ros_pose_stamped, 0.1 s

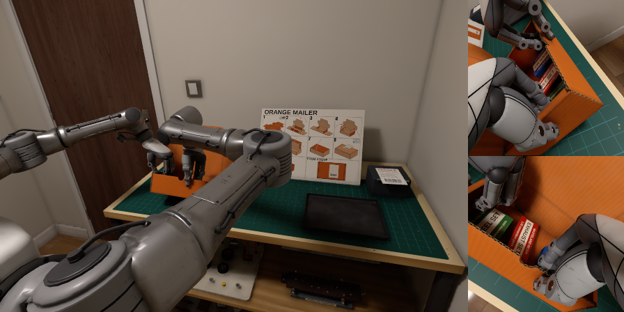R 675 -26 966, -40 6 -91, 91 6 -40, 0, tips 17 41 134, 24 55 134, 6 55 135, -12 56 131. L 720 118 951, -11 7 -99, -7 99 8, 5, tips 17 -39 134, 24 -59 135, 7 -60 135, -11 -61 131. Base. Camera -43 -444 1419, 86 30 -41, 29 -95 -7
right_pose: {position: {x: 0.6752, y: -0.0260, z: 0.9663}, orientation: {x: -0.674, y: -0.709, z: 0.120, w: 0.169}}
right_gripper: {position: 0.0000}
right_thumb: {thumb_x: 0.0170, thumb_y: 0.0411, thumb_z: 0.1337}
right_index: {index_x: 0.0241, index_y: 0.0553, index_z: 0.1342}
right_middle: {middle_x: 0.0062, middle_y: 0.0555, middle_z: 0.1349}
right_ring: {ring_x: -0.0115, ring_y: 0.0555, ring_z: 0.1313}
left_pose: {position: {x: 0.7196, y: 0.1182, z: 0.9511}, orientation: {x: 0.036, y: -0.997, z: -0.039, w: 0.052}}
left_gripper: {position: 0.0047}
left_thumb: {thumb_x: 0.0166, thumb_y: -0.0388, thumb_z: 0.1340}
left_index: {index_x: 0.0243, index_y: -0.0590, index_z: 0.1349}
left_middle: {middle_x: 0.0070, middle_y: -0.0603, middle_z: 0.1347}
left_ring: {ring_x: -0.0110, ring_y: -0.0608, ring_z: 0.1314}
base: {forward: 0.0000, left: 0.0000, turn_left: 0.000}

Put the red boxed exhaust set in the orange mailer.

right_pose: {position: {x: 0.6828, y: -0.0265, z: 0.9736}, orientation: {x: -0.669, y: -0.704, z: 0.138, w: 0.194}}
right_thumb: {thumb_x: 0.0170, thumb_y: 0.0581, thumb_z: 0.1270}
right_index: {index_x: 0.0226, index_y: 0.0478, index_z: 0.1310}
right_middle: {middle_x: 0.0058, middle_y: 0.0497, middle_z: 0.1320}
right_ring: {ring_x: -0.0113, ring_y: 0.0518, ring_z: 0.1296}
left_pose: {position: {x: 0.7259, y: 0.1166, z: 0.9569}, orientation: {x: 0.035, y: -0.995, z: -0.047, w: 0.080}}
left_gripper: {position: 0.0000}
left_thumb: {thumb_x: 0.0176, thumb_y: -0.0576, thumb_z: 0.1270}
left_index: {index_x: 0.0227, index_y: -0.0491, index_z: 0.1310}
left_middle: {middle_x: 0.0063, middle_y: -0.0560, middle_z: 0.1328}
left_ring: {ring_x: -0.0110, ring_y: -0.0574, ring_z: 0.1304}
base: {forward: -0.0001, left: 0.0000, turn_left: 0.000}
